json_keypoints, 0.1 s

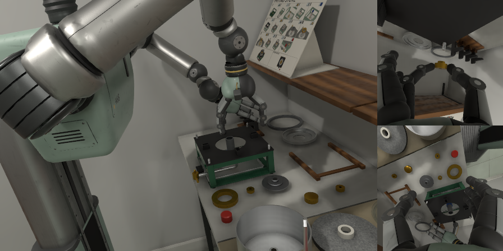R 408 146 1094, 0 0 -100, -100 5 0, 99, tips 0 -59 145, 23 58 147, 0 58 147, -23 58 147. L 460 534 965, 58 45 -68, -66 74 -7, 23, tips 0 22 145, 23 -85 142, 0 -18 146, -23 -85 142. Base. Camera 338 -659 1448, -9 92 -38, 99 3 -17
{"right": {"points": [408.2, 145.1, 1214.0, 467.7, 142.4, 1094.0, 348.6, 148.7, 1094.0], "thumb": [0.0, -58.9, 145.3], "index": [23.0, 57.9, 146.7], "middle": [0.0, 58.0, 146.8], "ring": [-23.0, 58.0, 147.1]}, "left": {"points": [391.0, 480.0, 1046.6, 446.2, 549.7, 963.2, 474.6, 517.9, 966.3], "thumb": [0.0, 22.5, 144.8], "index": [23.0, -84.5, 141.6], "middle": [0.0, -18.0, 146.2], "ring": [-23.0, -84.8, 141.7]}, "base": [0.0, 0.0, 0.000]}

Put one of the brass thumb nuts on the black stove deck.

{"right": {"points": [408.5, 145.1, 1213.8, 468.1, 142.4, 1093.7, 348.6, 148.8, 1093.9], "thumb": [0.0, -59.0, 145.2], "index": [23.0, 57.6, 146.6], "middle": [0.0, 57.5, 146.7], "ring": [-23.0, 57.6, 147.0]}, "left": {"points": [391.5, 479.9, 1037.0, 451.1, 545.2, 954.6, 469.7, 524.7, 956.5], "thumb": [0.0, 18.0, 143.5], "index": [23.0, -83.5, 141.6], "middle": [0.0, -11.0, 144.2], "ring": [-23.0, -83.8, 141.7]}, "base": [0.0, -0.1, 0.000]}
